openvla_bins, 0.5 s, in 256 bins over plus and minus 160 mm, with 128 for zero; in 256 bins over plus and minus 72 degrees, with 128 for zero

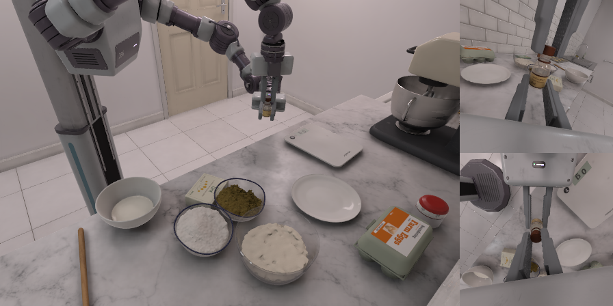R 112 -153 837, -1 81 59, 99 -5 9, 18. L 110 -108 856, -18 57 -80, -98 -11 14, 25. Camera 542, 1 -81 -58

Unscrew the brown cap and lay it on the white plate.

128 125 126 129 93 103 30 127 128 128 128 134 132 50
